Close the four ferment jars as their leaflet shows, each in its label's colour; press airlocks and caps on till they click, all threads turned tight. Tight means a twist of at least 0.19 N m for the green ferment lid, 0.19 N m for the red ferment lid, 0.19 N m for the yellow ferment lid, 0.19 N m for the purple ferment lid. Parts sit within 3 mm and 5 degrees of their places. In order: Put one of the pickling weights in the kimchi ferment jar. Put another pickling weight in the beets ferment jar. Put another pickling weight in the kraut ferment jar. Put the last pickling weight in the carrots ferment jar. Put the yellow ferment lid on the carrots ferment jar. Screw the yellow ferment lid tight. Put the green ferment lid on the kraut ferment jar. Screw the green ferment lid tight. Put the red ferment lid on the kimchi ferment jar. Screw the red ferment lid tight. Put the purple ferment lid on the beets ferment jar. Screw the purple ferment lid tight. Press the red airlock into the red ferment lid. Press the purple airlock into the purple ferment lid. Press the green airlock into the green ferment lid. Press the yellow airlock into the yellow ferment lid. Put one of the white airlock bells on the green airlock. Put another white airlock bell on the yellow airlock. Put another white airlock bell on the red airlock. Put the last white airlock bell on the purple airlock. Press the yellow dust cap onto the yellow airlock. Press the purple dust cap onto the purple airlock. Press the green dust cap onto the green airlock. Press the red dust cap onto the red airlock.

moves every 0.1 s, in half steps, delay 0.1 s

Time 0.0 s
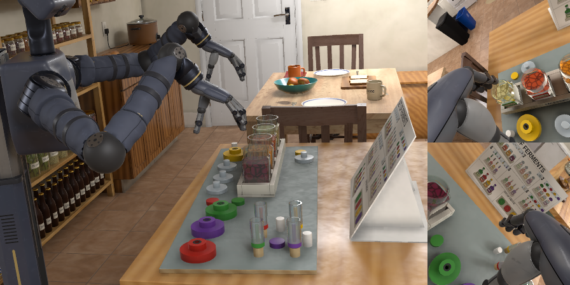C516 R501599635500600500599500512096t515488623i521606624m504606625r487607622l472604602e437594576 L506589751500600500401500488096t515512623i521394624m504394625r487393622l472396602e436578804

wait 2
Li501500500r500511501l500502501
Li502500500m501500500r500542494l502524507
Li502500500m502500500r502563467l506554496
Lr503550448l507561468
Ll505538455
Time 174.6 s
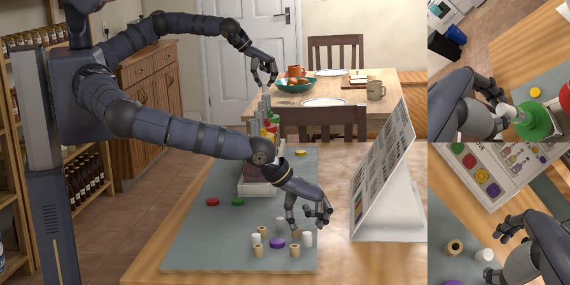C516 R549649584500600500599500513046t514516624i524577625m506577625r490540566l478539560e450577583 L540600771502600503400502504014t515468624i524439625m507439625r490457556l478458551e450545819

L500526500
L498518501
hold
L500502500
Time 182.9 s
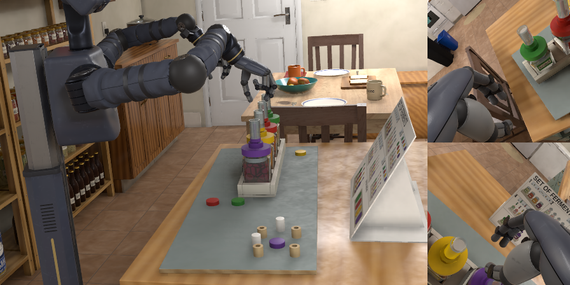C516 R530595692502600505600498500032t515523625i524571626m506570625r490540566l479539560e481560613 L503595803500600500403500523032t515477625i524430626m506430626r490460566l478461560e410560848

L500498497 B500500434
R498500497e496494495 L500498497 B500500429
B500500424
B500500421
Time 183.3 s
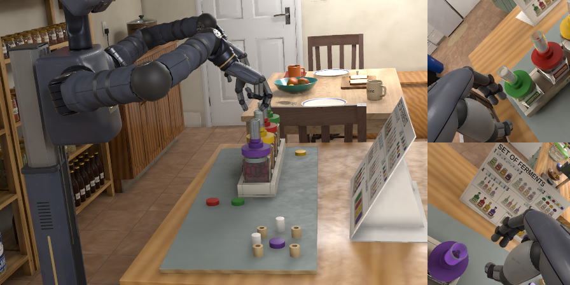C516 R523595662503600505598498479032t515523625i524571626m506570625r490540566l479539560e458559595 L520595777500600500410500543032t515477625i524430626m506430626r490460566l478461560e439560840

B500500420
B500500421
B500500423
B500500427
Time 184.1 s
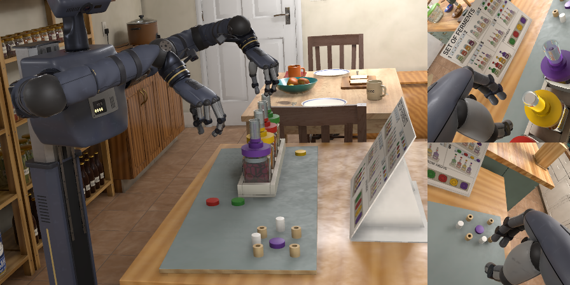C516 R491595610505600503580498440032t515523625i524571626m506570625r490540566l479539560e404559576 L536595715500600500436500577032t515477625i524430626m506430626r490460566l478461560e489560807

L500500503 B500500465
B500500476
R502500503 L501500504 B500500487
hold
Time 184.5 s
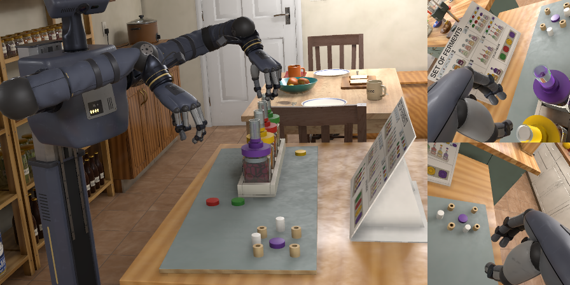C516 R483595602505600503575498434032t515523625i524571626m506570625r490540566l479539560e394559575 L536595704500600500442500582032t515477625i524430626m506430626r490460566l478461560e496560799

hold
hold
hold
hold
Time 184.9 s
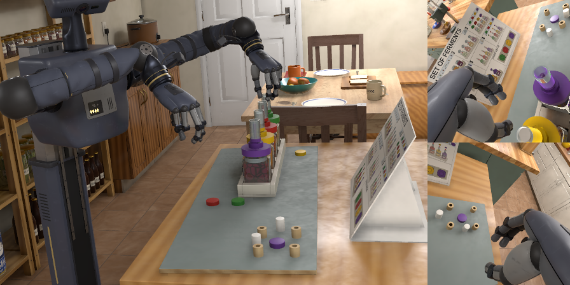C516 R484595603505600503575498434032t515523625i524571626m506570625r490540566l479539560e394559575 L536595704500600500442500582032t515477625i524430626m506430626r490460566l478461560e496560799

L500490490t500502500i500498500m501498500
L499482476
L498494443
L499516409
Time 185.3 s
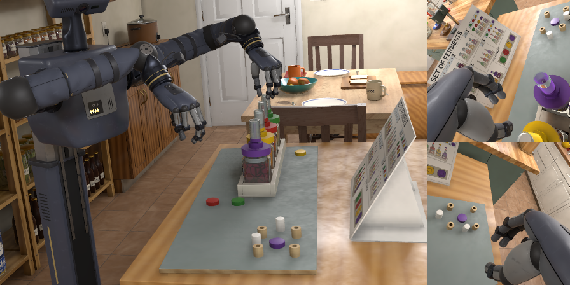C516 R484595603505600503575498434032t515523625i524571626m506570625r490540566l479539560e394559575 L536593698500600500442500581035t515479625i524428626m507428626r490460566l478461560e499557794

L499538389
L498550379500498500500e544472398
L498558379e540478389
L497560380499498498500e535490386
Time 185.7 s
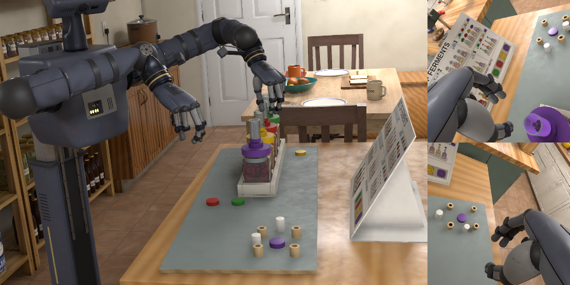C516 R484595603505600503575498434032t515523625i524571626m506570625r490540566l479539560e394559575 L536603673499600501441499581036t515479625i524428626m507428626r490460566l478461560e509551772

L496560383e528500384
L498560382499498498500
L498560379
L497560380497498500500
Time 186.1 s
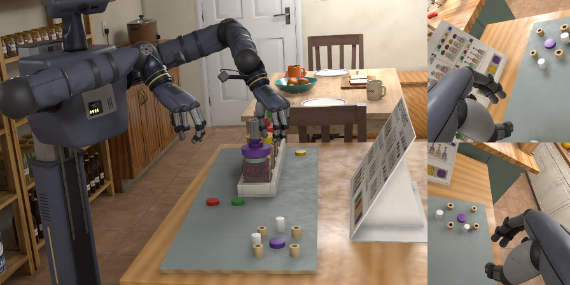C516 R484595603505600503575498434032t515523625i524571626m506570625r490540566l479539560e394559575 L536616647500600501441499580036t515479625i524428626m507428626r490460566l478461560e514553746

L498562382e494532380
L499566386499498498500
L500572390
L499578396498498497500
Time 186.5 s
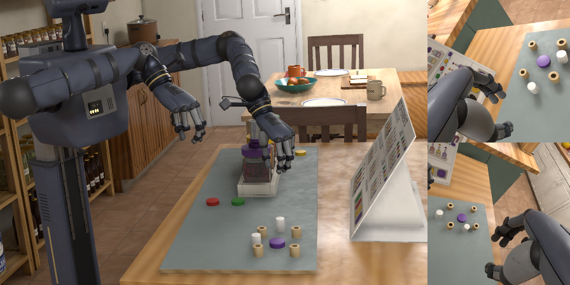C516 R484595603505600503575498434032t515523625i524571626m506570625r490540566l479539560e394559575 L535630622499600501440499580036t515479625i524428626m507428626r490460566l478461560e512562720

L500582416
L501580440499498498500
L502562468
L503540488e487524480
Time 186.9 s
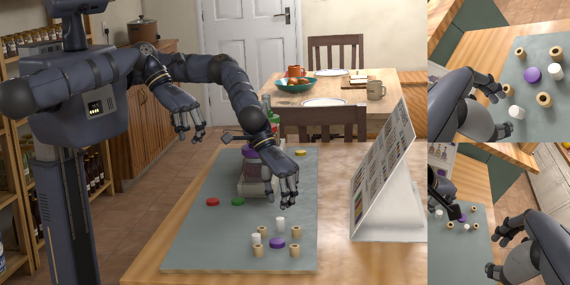C516 R484595602505600503575498434032t515523625i524571626m506570625r490540566l479539560e394559575 L535647608499600501439499579036t515479625i524428626m507428626r490460566l478461560e505576704

L503518500e496504495
hold
L501500502
hold
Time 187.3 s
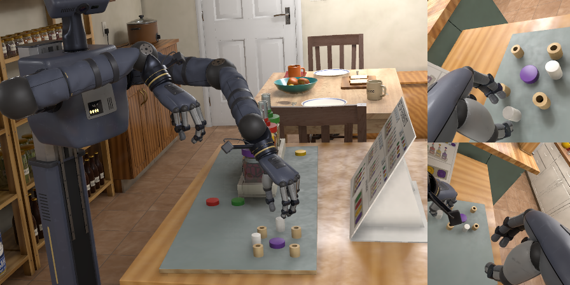C516 R484595603505600503575498434032t515523625i524571626m506570625r490540566l479539560e394559575 L536649608500600500439500579036t515479625i524428626m507428626r490460566l478461560e505576703

Rt500498500i499501500m500502501 L502502499t500494500i500505500m500505500
L500516500i500506500m500506500
Rm500502500 L501530502t500494500i500506500m500506500
L501528502t500495500i499506500m500506500
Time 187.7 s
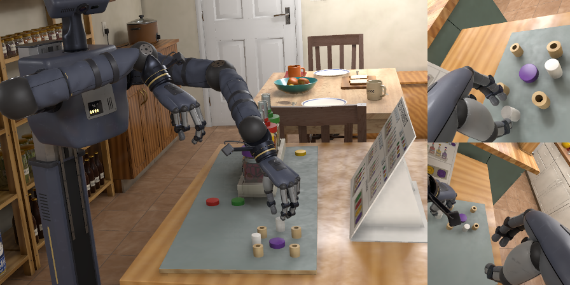C516 R484595603505600503575498434035t515522625i523572626m506572626r490540566l479539560e394559575 L536652608500600500439500579024t515473625i524434626m507434626r490460566l478461560e504579702

L502514499t500495500i499506500m500506500
Lt500495500i500506500m500506500
Lt500500499i500502500m500506500
L498500501t500496499i500502499m499502499
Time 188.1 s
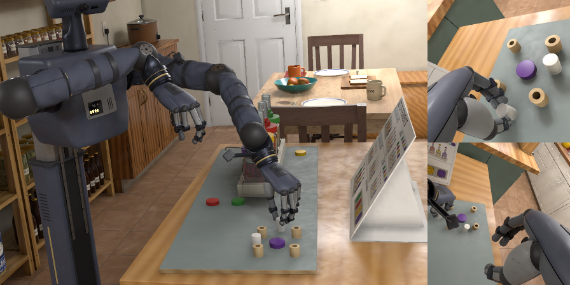C516 R484595603505600503575498434036t515521625i523572626m506573625r490540566l479539560e394559575 L536654608500600500439500579017t515471625i524439626m507439626r490460566l478461560e504580702

Lt501490497i499504498m499503497r500500498l501499498
Lt501487497i499505498r500500497
L500496500t501489497m500504498r500500497l501500497
L501484502r500500497l501500497
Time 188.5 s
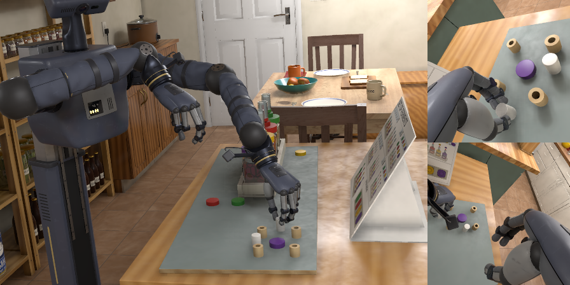C516 R484595603505600503575498434036t515521625i523572626m506573625r490540566l479539560e394559575 L536654608500600500439500579015t515469624i524439625m506439625r490460564l479461558e504580702

L502466506r500500497
L510442528500504500500r500500497l500500498
Re500500500 L517424553500510500500i499506498m500505498r500500497l500500498e537444565
L526422581500518500500t501489497l500500498e543444593
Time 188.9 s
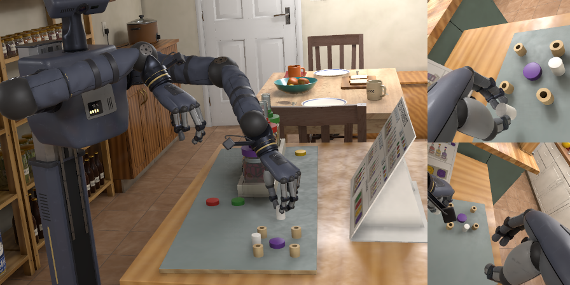C516 R484595602505600503575498434036t515521625i523572626m506573625r490540566l479539560e394559575 L538643614500600500442500581015t515469624i524439625m506439625r490460560l479461555e508572710

L531428600500524500500t501488497i499507498m500506498r500499497l500499498e541452613
L537436611500528500500t501487496l500499498
L537442614501530502500
L535448618501530502500r500499499l500499499
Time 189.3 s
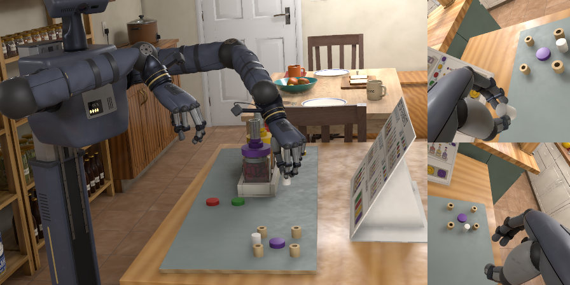C516 R484595603505600503575498434036t515521625i523572626m506573625r490540566l479539560e394559575 L545629637501600500458501591014t515469624i524439625m507439625r490459558l478459552e516565735

L530450619500530503500l500499499
L525452621500530503500e497500612
R500502500 L519452623501532502500r500499499e491500601
R508510497 L511452624501532502500e485498596
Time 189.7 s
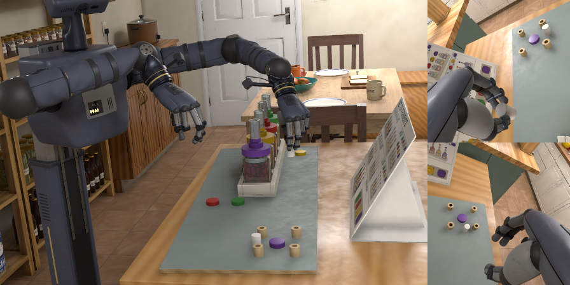C516 R484595603505600503575498434036t515521625i523572626m506573625r490540566l479539560e394559575 L550618663501600500480501598014t515469624i524439625m507439625r490459557l478459551e515565759

R518524491500496500500 L506452623501532502500
R535546483498488501500 L499452624501530502500
R551566475498480501500 L491454624501530502500
R565582469498470501500 L483454623501532502500
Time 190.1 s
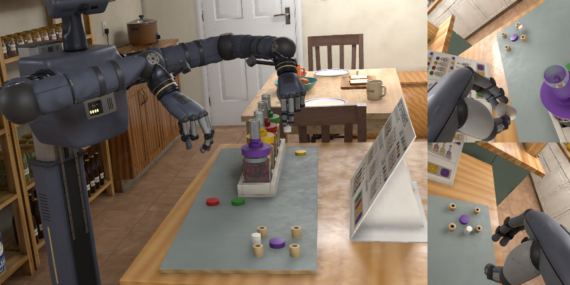C516 R491604599504600503580499440036t515521625i523572626m506573625r490540566l479539560e397564576 L549608689501600499502501600014t515469624i524439625m507439625r490458556l478458551e509566779

R571592467498464501500e532544508 L477454623501532502500
R572596466498462501500e537546511 L472454622501530502500
R572596466497462500500e538548516 L469456622501530502500
R569598465497462500500e549550523 L466460621501528502500
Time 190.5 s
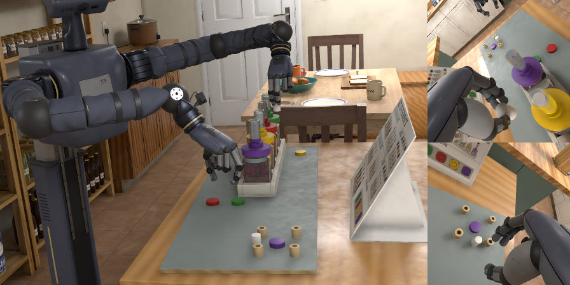C516 R507625593501600502594500465036t515521625i523572626m506573625r490540566l479539560e405574578 L543598715501600499524500597014t515468624i524439625m507439625r490458556l478458551e500566795

R565598469496464501500 L468464620502526503500
R553592476497472500500 L472480609502518503500
R539580482498480497500 L475496591501510502500
R521558488498490497500 L483512559501506502500
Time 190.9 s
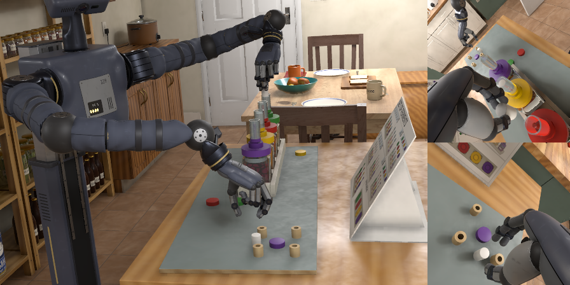C516 R518644587499600501599501486036t515521625i523572626m506573625r490540566l479539560e415585585 L537594738501600499537500593014t515468624i524439625m507439625r490458556l478458551e491569806

R508536494499496498500 L493522526
R503518498 L498518507
hold
Lt502488497i498508498r499499499
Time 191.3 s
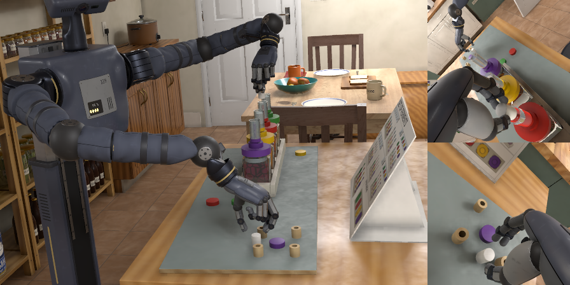C516 R519649587500600500599500487036t515521625i523572626m506573625r490540566l479539560e416588586 L536597741500600500538500592014t515468624i524439625m507439625r490458556l478458551e489570808

hold
hold
hold
R499500498 L500498497
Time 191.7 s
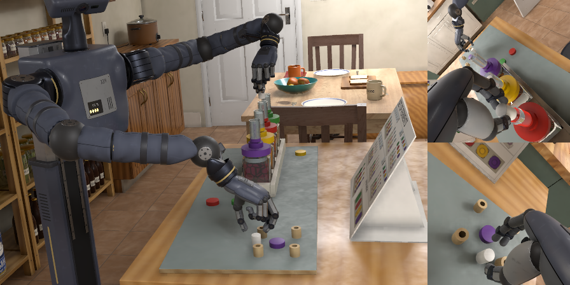C516 R519649587500600500599500487036t515521625i523572626m506573625r490540566l479539560e416588586 L536597742500600500538500592014t515469624i524440626m507440625r490457556l478458551e489570808

R498500497
hold
hold
hold
L500510500498500501500
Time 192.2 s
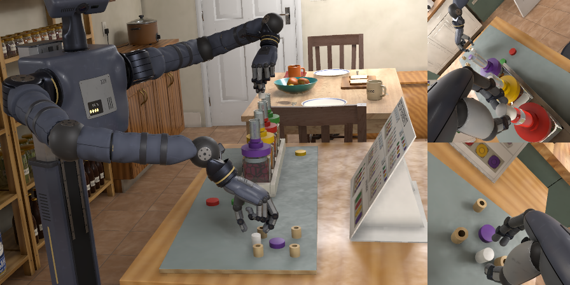C516 R519649586500600500599500487036t515521625i523572626m506573625r490540566l479539560e416588586 L536597741500600500538500592014t515469624i524440626m507440625r490457556l478458551e489570808

L501522502497500502500
L501530502
L500532500
L500526500
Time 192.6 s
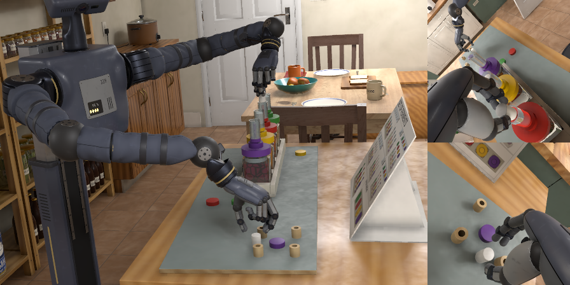C516 R519649586500600500599500487036t515521625i523572626m506573625r490540566l479539560e416588586 L536601741499600499538502592014t515469624i524440626m507440625r490457556l478458551e488571808

L500518500
hold
hold
hold
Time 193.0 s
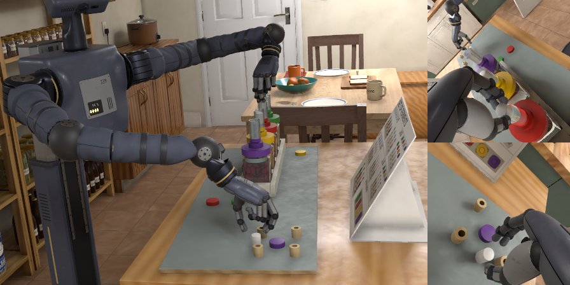C516 R519649586500600500599500487036t515521625i523572626m506573625r490540566l479539560e416588586 L536605741499600499538502592014t515469624i524440626m507440625r490457556l478458551e488571809

R501516502t500506500i500493499m500495500 Lt501493498i499504499m500503499
R501530502 L500498500t499500500i500501500m500501500
R498528501t500506500i500494500m500495500 L500498500t500502500i500499500m500498500
R500514500t500505500i500496500m500495500 L500496500t500502500i500497500m500497500
